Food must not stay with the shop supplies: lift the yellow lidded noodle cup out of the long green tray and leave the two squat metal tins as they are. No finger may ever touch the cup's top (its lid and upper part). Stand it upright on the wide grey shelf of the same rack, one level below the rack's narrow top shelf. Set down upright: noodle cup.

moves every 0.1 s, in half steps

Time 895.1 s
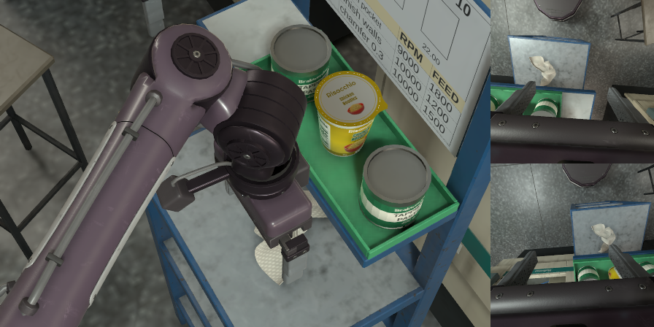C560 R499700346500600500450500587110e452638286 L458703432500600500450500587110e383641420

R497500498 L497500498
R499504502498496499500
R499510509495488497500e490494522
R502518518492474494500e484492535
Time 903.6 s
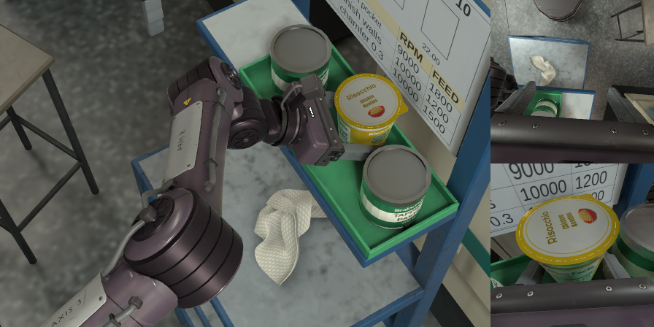C560 R538750411586546521524500403075e479680332 L458703432500600500450500587110e382641420

Re538554475
Re538562472
Re532564478
Re526566479
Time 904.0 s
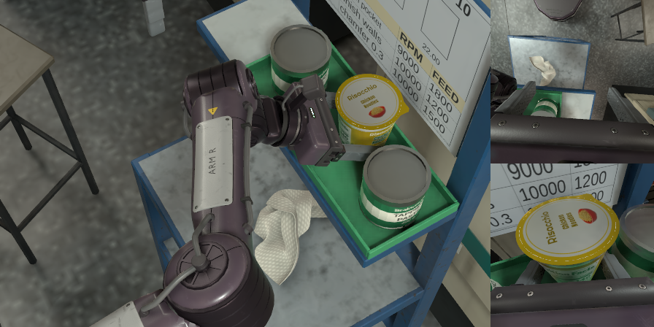C560 R539750411586546521524500403075e487692326 L458703432500600500450500587110e382641420

Re522570478
Re518566483
Re511564483
Re504564483
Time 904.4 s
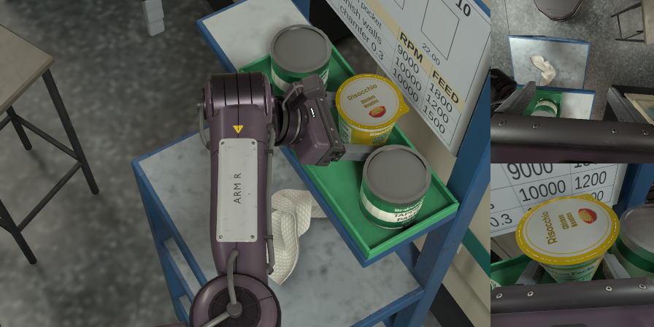C560 R539750411586546521524500403075e491707322 L458703432500600500450500587110e382641420

Re504564483
R497498498501500498500e501560484
Re498554484
Re497548483
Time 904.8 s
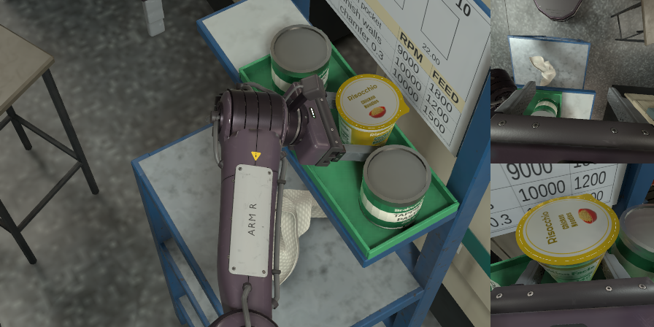C560 R539750411586546521523500403075e491721318 L458703432500600500450500587110e382641420

R497498498e497544483
Re497536483
R497498498e494532484
Re496528485
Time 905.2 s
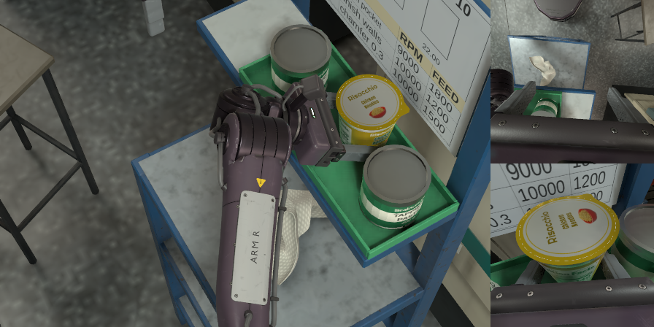C560 R539750411587546521523500403075e490730314 L458703432500600500450500587110e382641420

Re496524488
Re495520489
Re494518491
Re494516494
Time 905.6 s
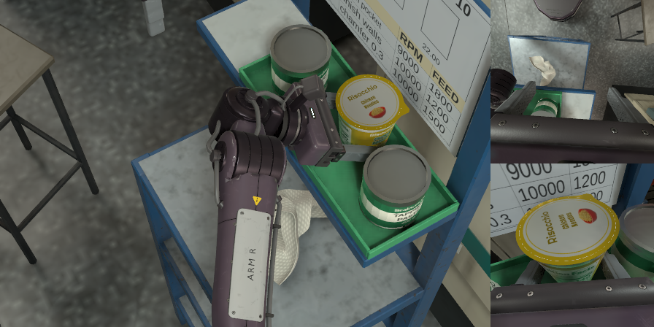C560 R539750411586546521523500403075e488736311 L458703432500600500450500587110e382641420

Re496514495
R499490497
R499474497
R497458498
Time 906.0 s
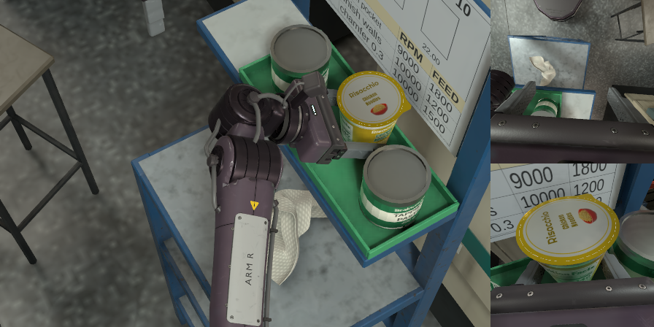C560 R539747411587545521524500403075e488738310 L458703432500600500450500587110e382641420

R489444498
R473448494500498500500
R448466487500494500500
R425484486500488500500
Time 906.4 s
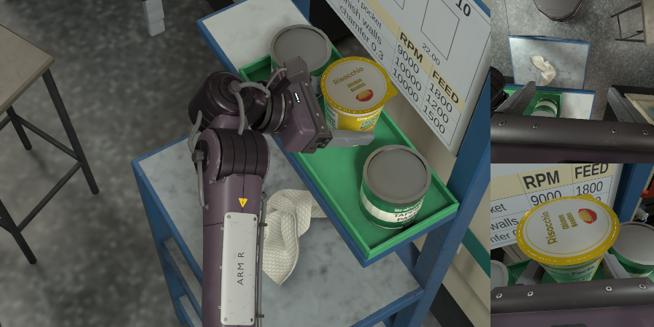C560 R531738410586546524527500404075e487740311 L458703432500600500450500587110e382641420

R405492487500480500500
R393498494500472500500
R391500505500468500500
R390500514500470500500e482530495
